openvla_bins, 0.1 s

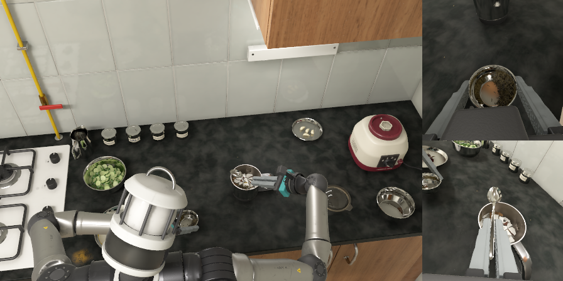R 151 137 1509, -73 1 69, 42 -78 46, 6. L -79 269 1513, 58 8 81, 63 59 -50, 70. Camera 1378, 0 -64 -77

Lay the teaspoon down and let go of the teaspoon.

118 137 127 122 130 128 0 128 132 130 128 128 128 196
